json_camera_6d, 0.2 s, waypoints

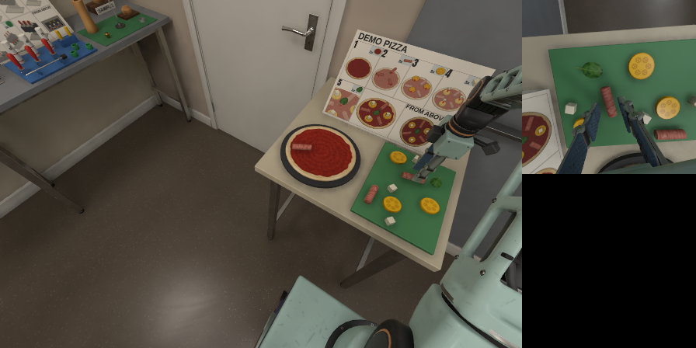R 493 -10 741, 0 56 83, -39 76 -52, 38. Base. Camera 673, 0 -55 -83
{"arm": {"position": [0.493, -0.010, 0.741], "rotation": [0.921, 0.326, -0.215, -0.391, 0.762, -0.516], "gripper": 0.038}, "base": [0.000, 0.000, 0.000]}

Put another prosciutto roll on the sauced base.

{"arm": {"position": [0.493, -0.002, 0.754], "rotation": [0.920, 0.327, -0.216, -0.392, 0.762, -0.515], "gripper": 0.038}, "base": [0.000, 0.000, 0.000]}
